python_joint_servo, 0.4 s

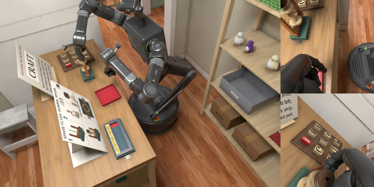R joints 141 6 -121 83 116 -107 147, 497 -95 992, 0 0 -100, 3 -100 0, 40, tips 15 19 124, 24 75 125, 6 74 125, -10 42 56, -22 41 51. L joints 87 48 -51 121 109 -102 17, 340 165 948, -40 22 -89, -37 85 38, 52, tips 15 -1 125, 15 -92 126, 6 -44 74, -10 -41 66, -21 -39 59. Torso joints 175. Base. Camera 630 1116 1852, -27 -60 -75, -87 49 -8
right.servo_j([2.463, 0.105, -2.118, 1.455, 2.022, -1.861, 2.574])
right.gripper.move(0.040)
right.move_thumb(0.015, 0.019, 0.124)
right.move_index(0.024, 0.075, 0.125)
right.move_middle(0.006, 0.074, 0.125)
right.move_ring(-0.010, 0.042, 0.056)
right.move_little(-0.022, 0.041, 0.051)
left.servo_j([1.527, 0.845, -0.891, 2.104, 1.910, -1.788, 0.296])
left.gripper.move(0.052)
left.move_thumb(0.015, -0.001, 0.125)
left.move_index(0.015, -0.092, 0.126)
left.move_middle(0.006, -0.044, 0.074)
left.move_ring(-0.010, -0.041, 0.066)
left.move_little(-0.021, -0.039, 0.059)
torso.move(0.175)
base.move(0.000, 0.000, 0.000)

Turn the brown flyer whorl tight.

right.servo_j([2.525, 0.353, -2.018, 1.849, 1.644, -1.528, 1.965])
right.gripper.move(0.052)
right.move_thumb(0.015, 0.014, 0.124)
right.move_index(0.024, 0.079, 0.125)
right.move_middle(0.006, 0.080, 0.125)
right.move_ring(-0.010, 0.041, 0.060)
right.move_little(-0.021, 0.039, 0.056)
left.servo_j([1.530, 0.844, -0.890, 2.104, 1.913, -1.790, 0.298])
left.move_middle(0.006, -0.043, 0.074)
left.move_little(-0.021, -0.039, 0.060)
torso.move(0.174)
